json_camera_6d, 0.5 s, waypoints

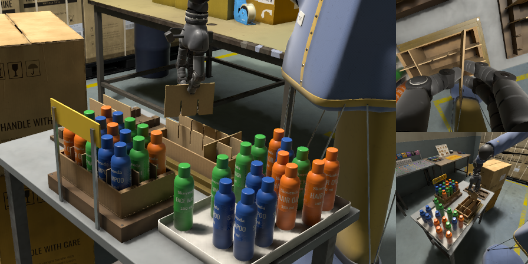R -20 -127 1488, -9 91 41, -37 -41 83, 0, tips 0 -11 176, 15 9 178, -15 10 178. Base. Camera 706, 3 -91 -40
{"arm": {"position": [-0.020, -0.127, 1.488], "rotation": [-0.925, 0.079, -0.371, -0.369, -0.414, 0.832], "gripper": 0.000, "thumb": [0.000, -0.011, 0.176], "index": [0.015, 0.009, 0.178], "middle": [-0.015, 0.010, 0.178]}, "base": [0.000, 0.000, 0.000]}

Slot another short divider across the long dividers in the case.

{"arm": {"position": [0.039, -0.094, 1.436], "rotation": [-0.733, 0.209, -0.648, -0.673, -0.368, 0.642], "gripper": 0.001, "thumb": [0.000, 0.001, 0.170], "index": [0.015, -0.001, 0.174], "middle": [-0.015, 0.001, 0.174]}, "base": [0.000, 0.000, 0.000]}
